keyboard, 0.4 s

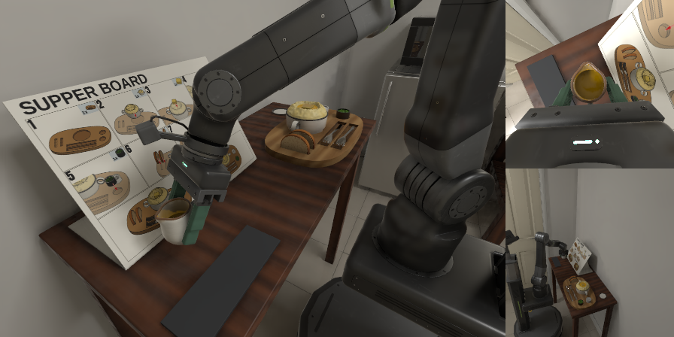R -126 299 298, -36 89 -28, -61 0 79, 59. Base. Camera 365, -1 54 84, 100 2 0

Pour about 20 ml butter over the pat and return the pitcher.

> a28 f27 s38 k1 q6 j1 x13
